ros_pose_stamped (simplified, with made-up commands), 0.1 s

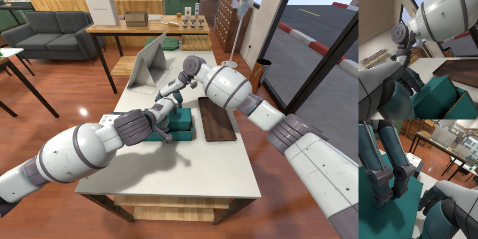R 778 48 861, -8 0 -100, 8 100 -1, 67, tips 21 15 153, 30 102 154, 6 102 155. L 650 43 913, 38 -13 -92, -87 30 -40, 67, tips 21 -14 153, 30 -101 155, 6 -102 154. Base. Head 0 47. Camera 221 0 1373, 68 0 -73, 0 -100 0
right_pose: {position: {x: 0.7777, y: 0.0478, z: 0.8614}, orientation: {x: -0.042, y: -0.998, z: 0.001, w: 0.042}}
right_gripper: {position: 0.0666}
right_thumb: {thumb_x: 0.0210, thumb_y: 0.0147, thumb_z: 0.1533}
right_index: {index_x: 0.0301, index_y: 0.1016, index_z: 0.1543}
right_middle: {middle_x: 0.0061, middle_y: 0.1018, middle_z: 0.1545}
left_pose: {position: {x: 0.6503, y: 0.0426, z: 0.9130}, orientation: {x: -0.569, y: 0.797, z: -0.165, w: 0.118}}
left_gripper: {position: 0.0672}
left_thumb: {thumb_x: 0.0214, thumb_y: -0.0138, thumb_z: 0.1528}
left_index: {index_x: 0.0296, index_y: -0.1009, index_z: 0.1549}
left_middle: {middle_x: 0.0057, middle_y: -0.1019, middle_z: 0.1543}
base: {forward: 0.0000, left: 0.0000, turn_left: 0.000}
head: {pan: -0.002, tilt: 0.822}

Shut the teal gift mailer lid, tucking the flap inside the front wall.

right_pose: {position: {x: 0.7771, y: 0.0482, z: 0.8611}, orientation: {x: -0.042, y: -0.998, z: 0.000, w: 0.042}}
right_gripper: {position: 0.0660}
right_thumb: {thumb_x: 0.0236, thumb_y: 0.0153, thumb_z: 0.1534}
right_index: {index_x: 0.0301, index_y: 0.1006, index_z: 0.1543}
right_middle: {middle_x: 0.0060, middle_y: 0.1016, middle_z: 0.1545}
left_pose: {position: {x: 0.6516, y: 0.0429, z: 0.9096}, orientation: {x: -0.571, y: 0.801, z: -0.146, w: 0.105}}
left_gripper: {position: 0.0518}
left_thumb: {thumb_x: 0.0208, thumb_y: -0.0178, thumb_z: 0.1529}
left_index: {index_x: 0.0296, index_y: -0.1008, index_z: 0.1549}
left_middle: {middle_x: 0.0058, middle_y: -0.1024, middle_z: 0.1542}
head: {pan: -0.004, tilt: 0.821}
